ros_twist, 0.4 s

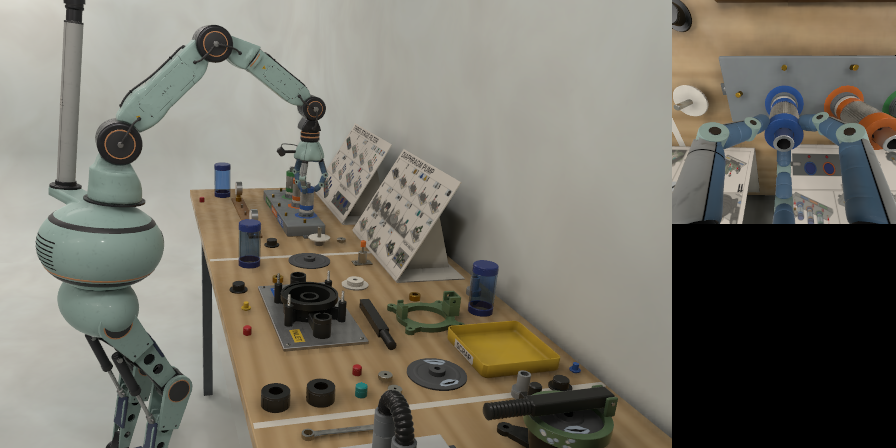R 498 -211 127, -1 0 -100, 85 52 -1, 38, tips 0 -27 146, 23 14 146, -24 14 146. Base. Camera -852 -1690 641, 68 67 -30, 72 -70 5

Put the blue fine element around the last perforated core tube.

twist: {linear: {x: 0.000, y: -0.001, z: -0.002}, angular: {x: 0.00, y: 0.00, z: 0.00}}
gripper: {position: 0.042}
thumb: {thumb_x: 0.000, thumb_y: -0.038, thumb_z: 0.011}
index: {index_x: 0.044, index_y: 0.025, index_z: 0.015}
middle: {middle_x: -0.046, middle_y: 0.022, middle_z: 0.017}
cmd_vel: {linear: {x: 0.000, y: 0.000}, angular: {z: 0.000}}
